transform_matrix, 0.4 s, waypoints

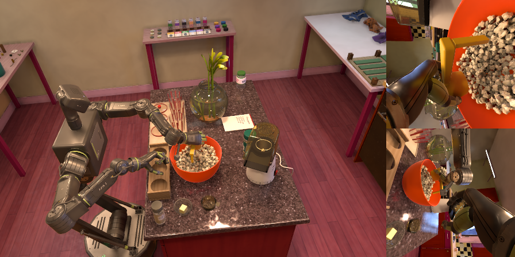R 472 -237 1198, 71 -7 -70, 34 91 25, 42, tips 15 19 124, 24 75 125, 6 76 125, -10 40 66, -21 39 59. L 620 31 1090, 0 68 -73, -100 4 4, 68, tips 16 -7 125, 21 -89 126, 4 -90 126, -13 -91 121, -28 -85 109. Base. Camera 671 -1177 2267, -3 75 -66, 100 -2 -7
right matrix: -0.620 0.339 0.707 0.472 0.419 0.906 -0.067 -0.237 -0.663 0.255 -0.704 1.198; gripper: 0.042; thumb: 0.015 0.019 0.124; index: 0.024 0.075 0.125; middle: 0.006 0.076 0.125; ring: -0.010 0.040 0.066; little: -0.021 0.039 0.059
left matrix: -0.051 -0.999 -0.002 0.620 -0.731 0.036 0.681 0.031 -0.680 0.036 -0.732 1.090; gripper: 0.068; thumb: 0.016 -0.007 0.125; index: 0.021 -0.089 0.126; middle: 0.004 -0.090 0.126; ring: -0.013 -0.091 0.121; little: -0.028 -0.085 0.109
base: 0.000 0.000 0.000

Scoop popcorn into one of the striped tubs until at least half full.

right matrix: -0.620 0.339 0.707 0.472 0.418 0.906 -0.067 -0.236 -0.663 0.254 -0.704 1.198; thumb: 0.015 0.018 0.124; little: -0.021 0.039 0.060
left matrix: -0.051 -0.999 -0.001 0.620 -0.733 0.036 0.679 0.031 -0.678 0.036 -0.734 1.089; gripper: 0.053; thumb: 0.017 -0.038 0.121; index: 0.021 -0.072 0.125; middle: 0.004 -0.080 0.125; ring: -0.012 -0.085 0.122
